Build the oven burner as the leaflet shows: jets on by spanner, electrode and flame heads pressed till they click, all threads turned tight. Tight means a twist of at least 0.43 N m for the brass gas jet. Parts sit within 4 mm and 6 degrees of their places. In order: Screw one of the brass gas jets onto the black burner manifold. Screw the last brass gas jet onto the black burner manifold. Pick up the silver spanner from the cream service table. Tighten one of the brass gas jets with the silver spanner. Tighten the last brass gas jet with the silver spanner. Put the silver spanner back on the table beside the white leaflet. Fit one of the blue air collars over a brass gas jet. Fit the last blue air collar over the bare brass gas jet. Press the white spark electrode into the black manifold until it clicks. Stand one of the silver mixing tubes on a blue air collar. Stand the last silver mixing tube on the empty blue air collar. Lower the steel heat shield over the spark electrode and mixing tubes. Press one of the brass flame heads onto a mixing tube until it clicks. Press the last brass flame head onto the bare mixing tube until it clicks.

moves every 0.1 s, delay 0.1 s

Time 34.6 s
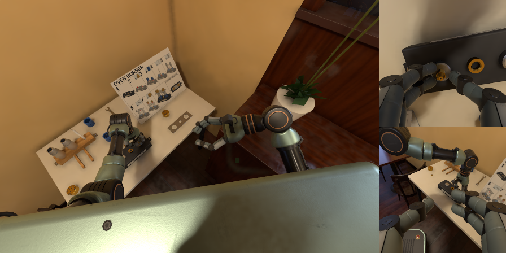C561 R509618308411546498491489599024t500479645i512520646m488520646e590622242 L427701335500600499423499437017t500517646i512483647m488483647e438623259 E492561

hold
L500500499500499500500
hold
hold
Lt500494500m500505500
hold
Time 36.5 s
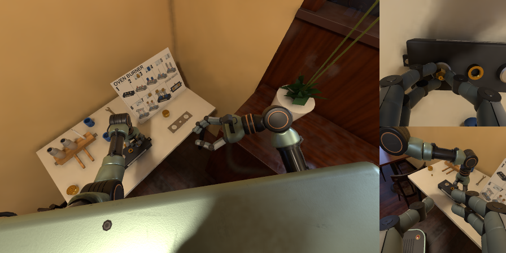C561 R509618308411546498491489599024t500479645i512520646m488520646e590622242 L426701335500600500426500433007t500511645i512483647m488491645e438623259 E492561

L499500501500556500500
L500500501500557500500
L500500501500557501500
L500500501500557501500
L501500501500556500500
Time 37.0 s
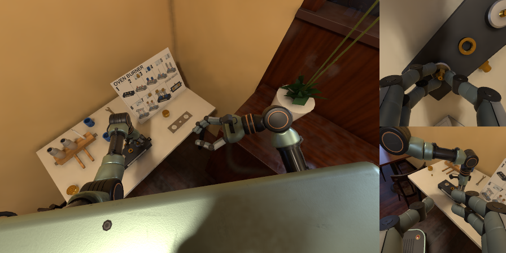C561 R509618308411546498491489599024t500479645i512520646m488520646e590622242 L426701336500600500401500513006t500511645i512483647m488491645e438623260 E492561

L501500500500557500500
L501500500500557500500
L501500500500547500500
L500500500500526500500
L500500499501508500500
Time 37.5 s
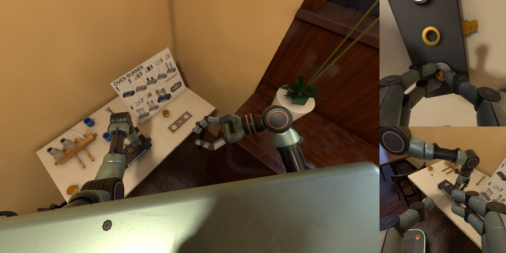C561 R509618308411546498491489599024t500479645i512520646m488520646e590622242 L427701337500600499453501588007t500511645i512483647m488491645e438622261 E492561

hold
hold
Li500505499
Lt500498498i500504499m500499500
Lt500503500i500502500m500495501
Lt500507500i500501500m500493501
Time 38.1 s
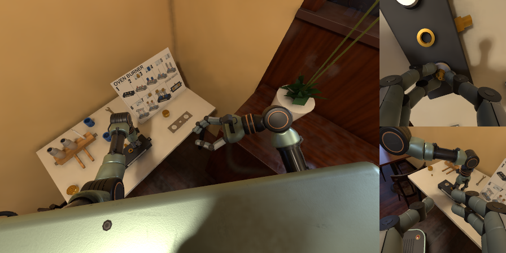C561 R509618308411546498491489599024t500479645i512520646m488520646e590622242 L427701337500600500460500592007t500511645i512483647m488490646e439623260 E492561

Lt500507500i500499500
Lt500505500i500499500m500496500
L500499500t500502500m500496501
L500491499
L500482499i500501500
